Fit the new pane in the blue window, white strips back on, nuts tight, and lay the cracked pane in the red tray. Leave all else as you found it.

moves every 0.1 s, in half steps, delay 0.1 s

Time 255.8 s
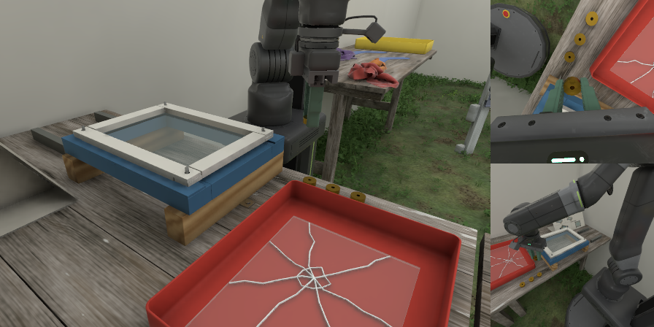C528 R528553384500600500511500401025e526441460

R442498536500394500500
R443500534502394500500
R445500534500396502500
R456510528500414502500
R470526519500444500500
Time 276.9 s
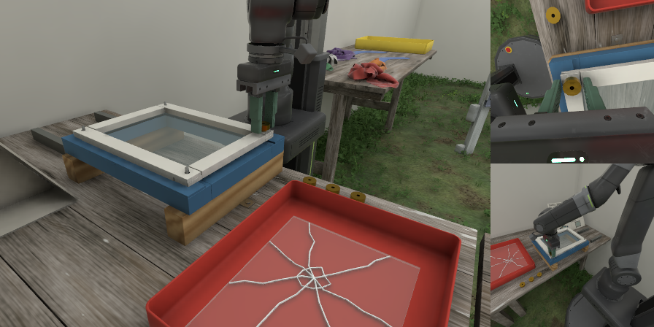C528 R509560395500600500446500416034e521440463

R498500502500380500500
R500500502500380500500
R500500502500380500500
R500498502500380502500
R500500502500388502500
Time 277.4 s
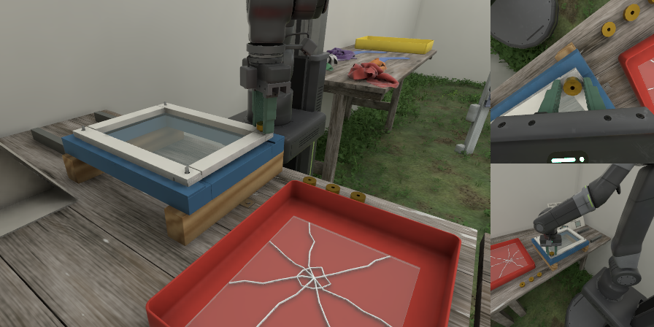C528 R509561396500600500552500415034e521440463

R500500500500430500500
hold
R500498502500496500500
hold
hold
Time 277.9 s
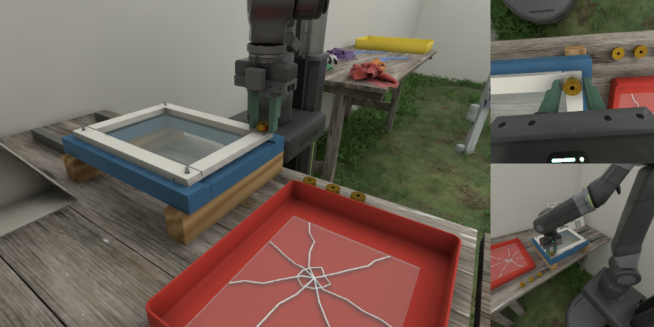C528 R509560396499600500583500444034e521440463

R498500500500502500466
hold
hold
hold
hold
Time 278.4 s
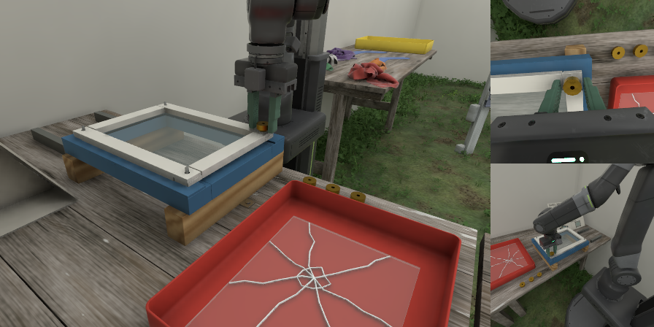C528 R509561395499600500582500443029e521440463

hold
R499498504500508500500
R499498504500548500500
R499498504500594500500
R500498502498616500500
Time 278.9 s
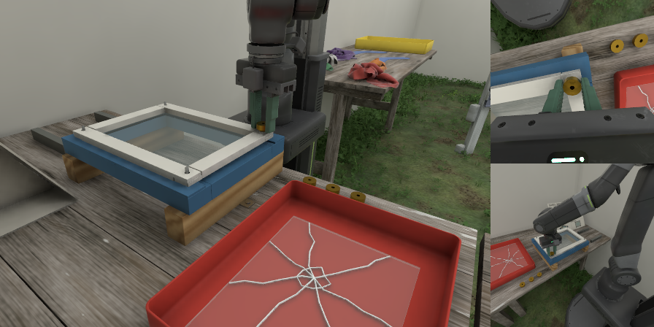C528 R509561395499600500566500425027e521440463

R500498502498620500500
R500498502498620500500
R500498502498620500500
R500498502498620500500
R500498502498620500500
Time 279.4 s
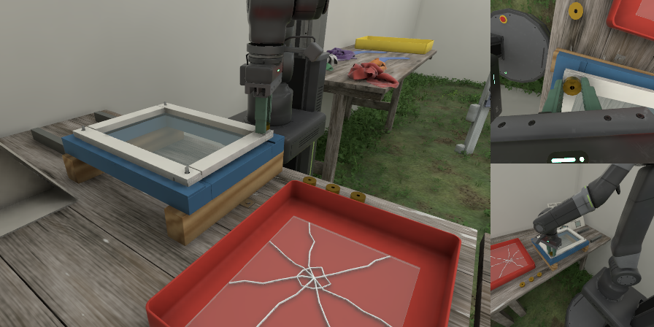C528 R509561396500600500462500407027e521440463

R500498502498620500500
R500498500498620500500
R500498500498620500500
R500498500498620500500
R498498500500620500500
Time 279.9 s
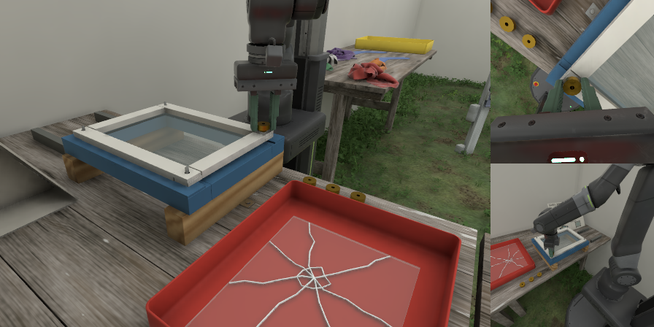C528 R509561396500600500400500493027e521440463

R498498500500620500500
R498498500500622500500
R498498502500622500500
R498498502500620500500
R498498502500620500500
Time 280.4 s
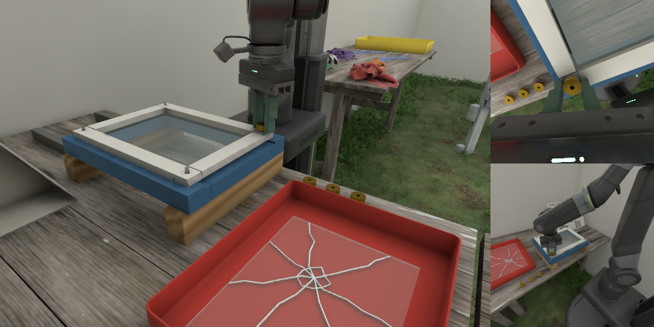C528 R509561396500600500450500587027e521440463

R498498502500620500500
R498498502500620500500
R498498502500620500500
R498498502500620500500
R498498502500620500500
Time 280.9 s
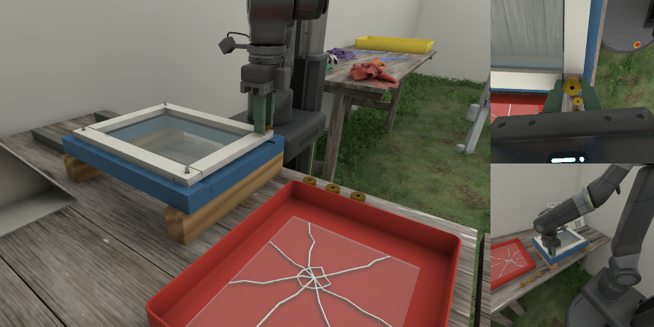C528 R509561395500600500556500583027e521440463

R497498504500612500500
R497498504500570500500
R497498504500526500500
hold
hold
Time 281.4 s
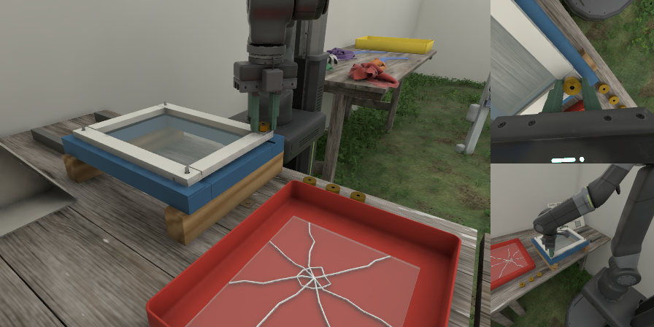C528 R509561395500600500595500532027e521440463

R497498504500500500510
R497498504500500500507
hold
hold
R500500502500490500500
R500500500500450500500
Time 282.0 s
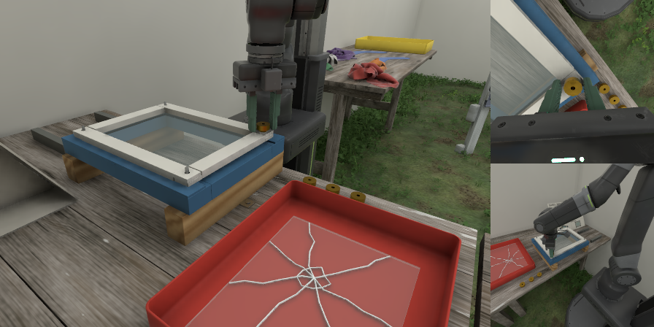C528 R508561396500600500595500531034e521440463

R500500500500406500500
R500500502500386500500
R500498502500382500500
R500498502500380500500
R500500502500380500500
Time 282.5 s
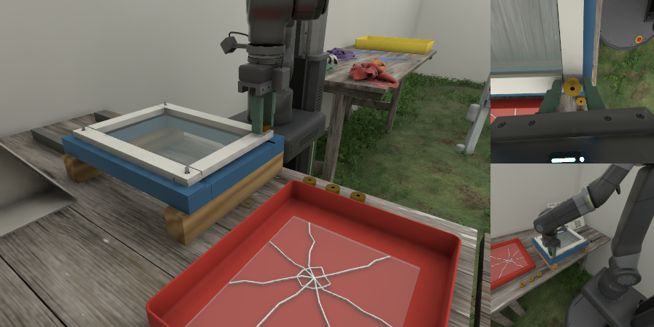C528 R508561396500600500544500590034e521440463

R500500502500380500500
R500500502500382500500
R500498500500382500500
R500498500500380500500
R500500502500380500500
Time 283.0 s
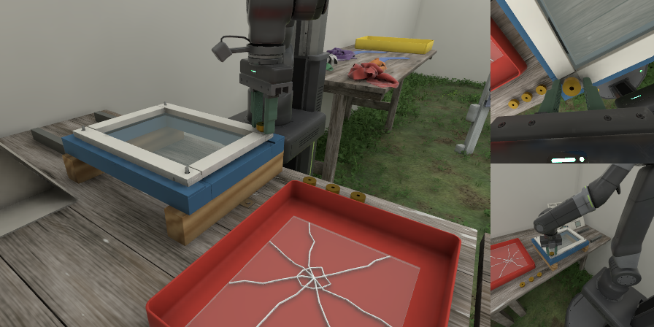C528 R509561396500600500439500579034e521440463

R500500502500382500500
R500500502500382500500
R500498502500380502500
R500498502500380502500
R500498502500382500500
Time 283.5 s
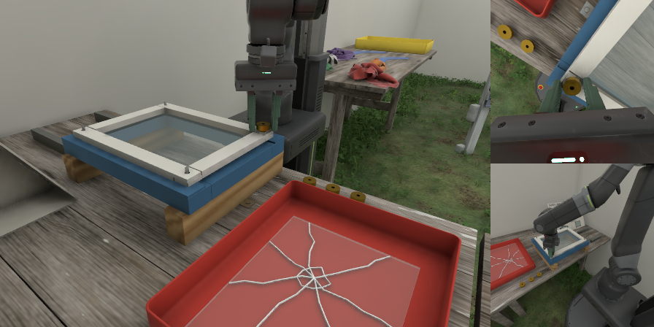C528 R509561396500600500402500481034e521440463

R500500500500382500500
R498500500500380500500
R500500502500380500500
R500500502500382500500
R500498502500382502500
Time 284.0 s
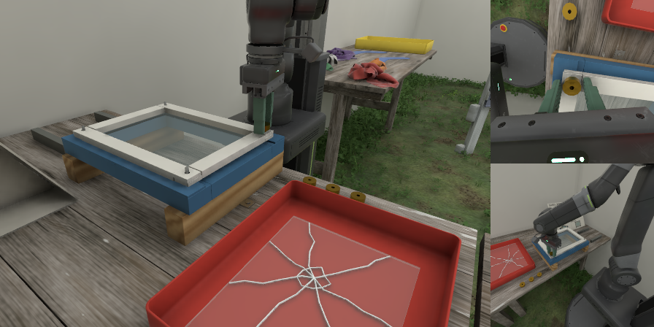C528 R509561395500600500474500404034e521440463

R500498502500380502500
R500500502500380500500
R500500502500382500500
R498498500500382500500
R500498502500388500500
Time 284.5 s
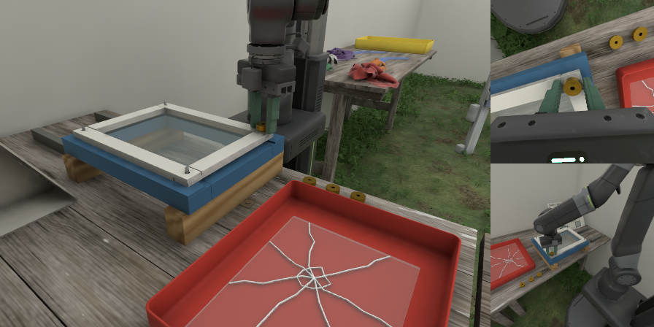C528 R509561396500600500574500433034e521440463

R500500502500430500500
R500500502500474500500
hold
hold
R500498502500502500466
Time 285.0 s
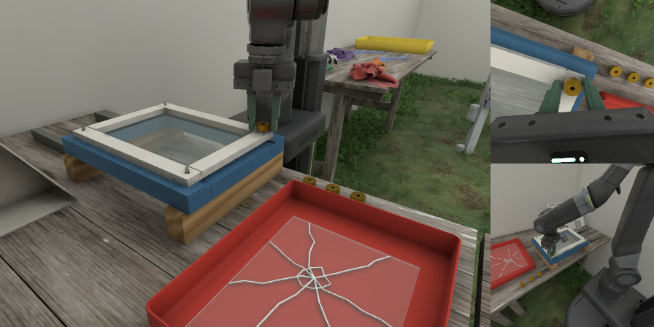C528 R509561396500600500598500481034e521440463

hold
hold
R500500500
hold
hold
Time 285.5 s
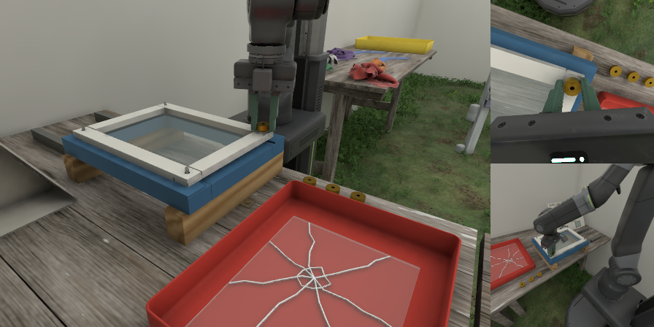C528 R509561396500600500598500480025e521440463

R498500502500508500500
R498500502500546500500
R498500502500586500500
R498500502500606500500
R498500502500610500500
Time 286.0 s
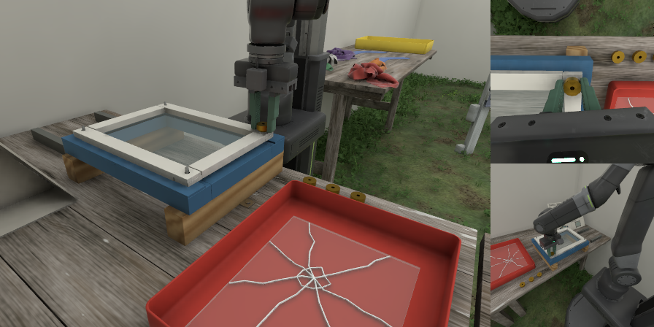C528 R509561396500600500581500441025e521440463

R498500502500612500500
R498500502500612500500
R498500502498612500500
R498500502498612500500
R498500502500612500500
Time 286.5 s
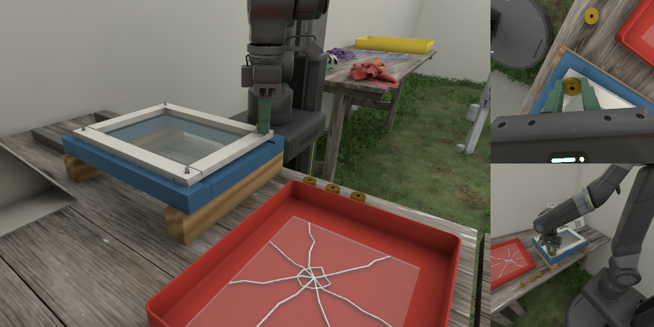C528 R509561395500600500492500400025e521440463

R498500502500610500500
R498500502500610500500
R498500502500612500500
R498500502500612500500
R498500502500612500500
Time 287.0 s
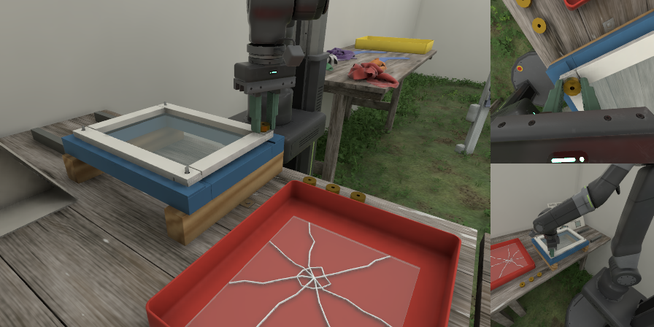C528 R509561395500600500410500456025e521440463

R498500502500612500500
R497500504500610500500
R500500502500610500500
R500498502500610500500
R500498502500610500500
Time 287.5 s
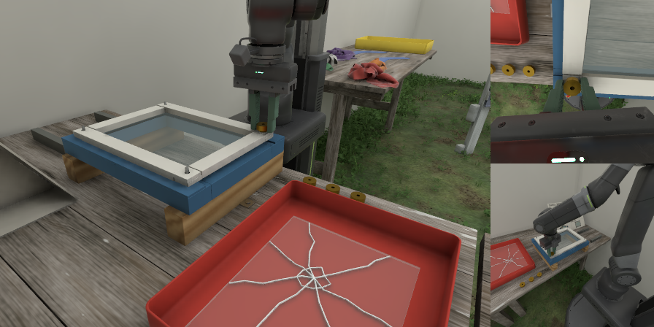C528 R509561395500600500416500554025e521440463

R500498502500612500500
R500498502500612500500
R500498502498606500500
R500500502500500500500
hold
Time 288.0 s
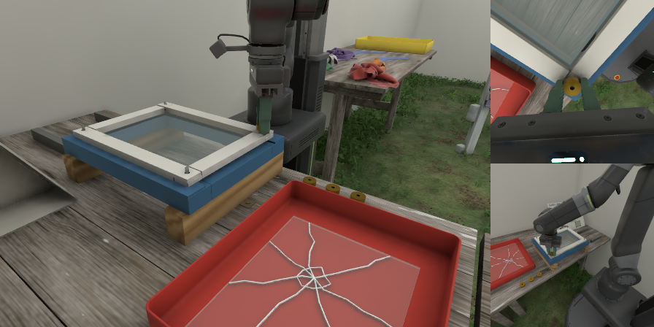C528 R509561395500600500491500600025e521440463

hold
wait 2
R500498502500502500500
R500498502500528500500
R500498502500556500500
R500498502500572500500
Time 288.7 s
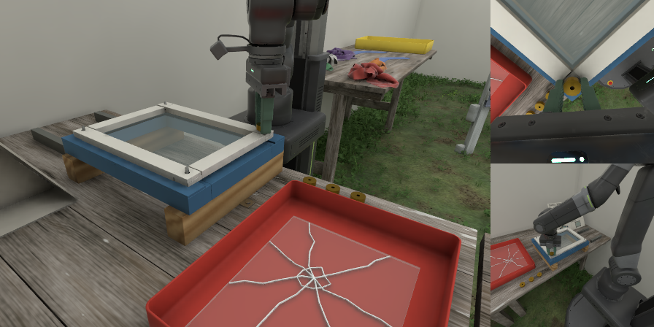C528 R509561395500600500479500598025e521440463

R500498502500576500500
R500498502500578500500
R498500502500572500500
R498500502500546500500
hold
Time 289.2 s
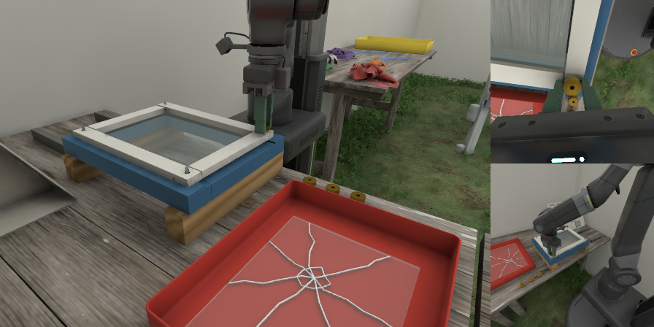C528 R509561395500600501542499591027e521440463

hold
hold
hold
hold
R500500500
hold
hold
R500500500500502500512
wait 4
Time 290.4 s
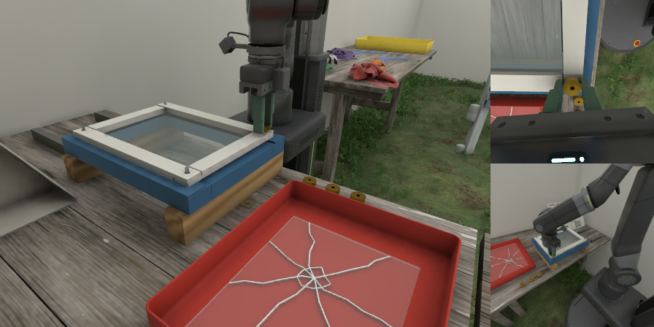C528 R509561396500600501549499587033e521440462

hold
R504486499498494500500
R516458493498484500500
R543452478500458500500
R581470456500422500500
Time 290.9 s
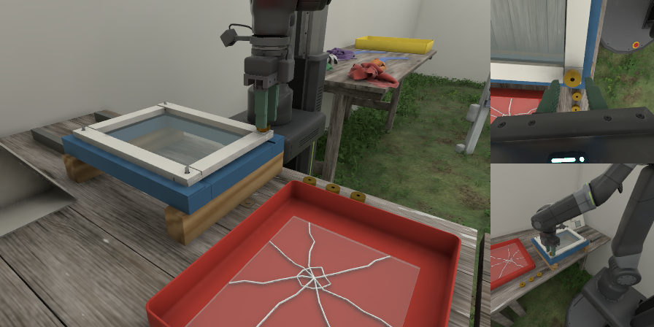C528 R511555394500600500541500591039e521439465

R609492441500398500500
R616498436500390500500
R615506438500390500500
R613520438500392498500
R597548447500406498500
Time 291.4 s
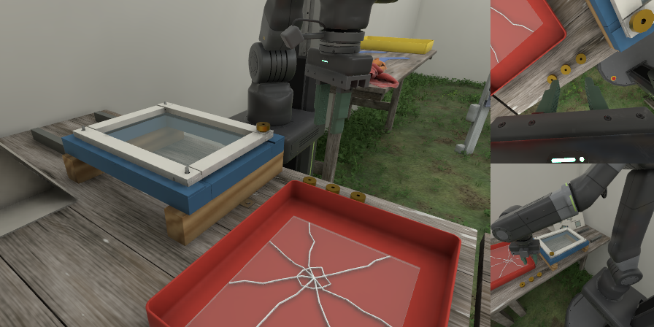C528 R540554378499600500450499587039e530443456

R570586462500432498500
R540598481498460498500
R516584493498484498500
R500552500
R498522502
